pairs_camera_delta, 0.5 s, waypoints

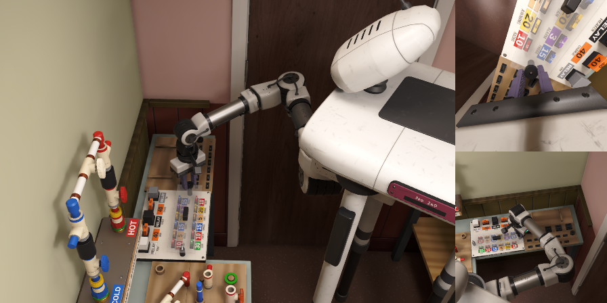R -130 108 1531, -2 75 66, -78 40 -48, 26. Base. Camera 1156, 1 -75 -66

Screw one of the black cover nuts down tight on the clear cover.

position x=+0 y=+2 z=+2 rotation rx=-1.0 ry=+49.2 rz=+43.2 grip=-26 | base forward=+0 left=+0 turn_left=+0.0
